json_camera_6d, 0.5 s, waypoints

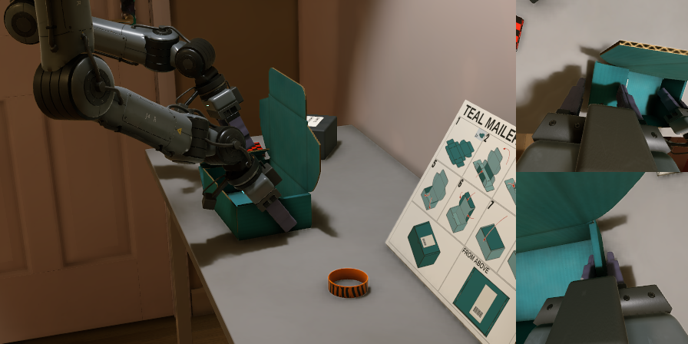R 52 93 1664, 57 68 47, 33 33 -88, 20. L -35 -64 1863, 46 84 27, 32 12 -94, 60. Base. Camera 706, -4 -93 -36
{"right": {"position": [0.052, 0.093, 1.664], "rotation": [0.753, -0.657, 0.039, 0.332, 0.328, -0.884], "gripper": 0.020}, "left": {"position": [-0.035, -0.064, 1.863], "rotation": [0.827, -0.521, 0.212, 0.318, 0.122, -0.940], "gripper": 0.060}, "base": [0.000, 0.000, 0.000]}

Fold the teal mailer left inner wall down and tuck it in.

{"right": {"position": [0.050, 0.100, 1.666], "rotation": [0.741, -0.671, 0.030, 0.330, 0.326, -0.886], "gripper": 0.020}, "left": {"position": [-0.024, -0.057, 1.838], "rotation": [0.762, -0.644, 0.062, 0.331, 0.306, -0.893], "gripper": 0.060}, "base": [0.000, 0.000, 0.000]}
